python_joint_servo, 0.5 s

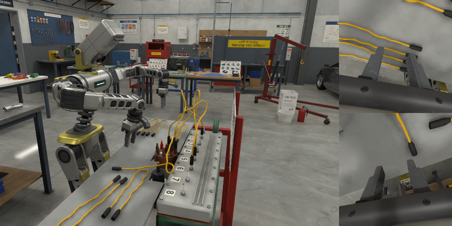R joints 97 48 -106 112 -77 82 -109, 362 -179 142, -22 4 -98, -18 -98 0, 40. L joints 111 80 -109 117 94 -90 42, 363 360 194, 0 -1 -100, 11 -99 1, 40. Torso joints 468. Base. Camera 830 -1159 610, -26 92 -28, 96 27 2
right.servo_j([1.700, 0.838, -1.855, 1.955, -1.344, 1.430, -1.894])
right.gripper.move(0.040)
left.servo_j([1.945, 1.403, -1.907, 2.034, 1.645, -1.566, 0.733])
left.gripper.move(0.040)
torso.move(0.468)
base.move(0.000, 0.000, 0.000)

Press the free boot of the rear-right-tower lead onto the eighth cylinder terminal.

right.servo_j([1.590, 0.797, -1.857, 1.726, -1.113, 1.618, -2.174])
right.gripper.move(0.060)
